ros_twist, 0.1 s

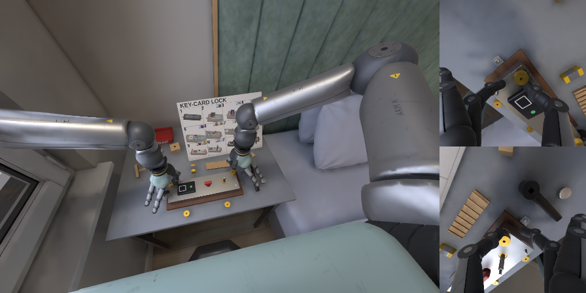R 451 -168 72, 0 -1 -100, -71 -70 0, 26, tips 0 -24 145, 23 99 132, 0 20 146, -23 103 129. L 429 134 72, 0 0 -100, 72 -69 0, 30, tips 0 28 146, 23 -101 130, 0 -20 146, -23 -103 129. Base. Camera 132 -16 656, 63 -13 -77, -20 -98 0

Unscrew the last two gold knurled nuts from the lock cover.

right_twist: {linear: {x: 0.008, y: 0.072, z: 0.000}, angular: {x: 0.01, y: -0.03, z: -0.81}}
right_gripper: {position: 0.027}
right_thumb: {thumb_x: 0.000, thumb_y: 0.000, thumb_z: 0.000}
right_index: {index_x: 0.000, index_y: 0.000, index_z: 0.000}
right_middle: {middle_x: 0.000, middle_y: 0.000, middle_z: 0.000}
right_ring: {ring_x: 0.000, ring_y: 0.000, ring_z: 0.000}
left_twist: {linear: {x: 0.069, y: -0.006, z: 0.000}, angular: {x: -0.02, y: -0.03, z: -0.64}}
left_gripper: {position: 0.027}
left_thumb: {thumb_x: 0.000, thumb_y: 0.000, thumb_z: 0.000}
left_index: {index_x: 0.000, index_y: 0.000, index_z: 0.000}
left_middle: {middle_x: 0.000, middle_y: 0.000, middle_z: 0.000}
left_ring: {ring_x: 0.000, ring_y: 0.000, ring_z: 0.000}
cmd_vel: {linear: {x: 0.000, y: 0.000}, angular: {z: 0.00}}
